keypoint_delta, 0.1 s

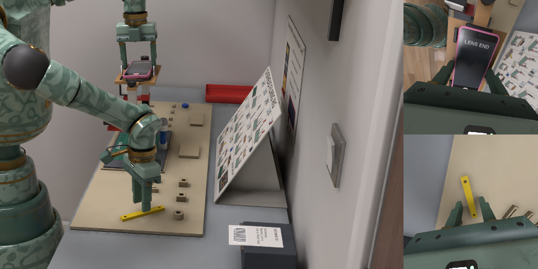R -119 695 1194, 0 100 0, -53 0 85, 38. L -163 459 1580, 8 100 -2, 100 -8 -4, 73. Base. Camera 741, 2 39 92, 100 -4 0

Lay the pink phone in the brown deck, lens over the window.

R500500500500500500500500500 L506496501467510494487492495 B500500500
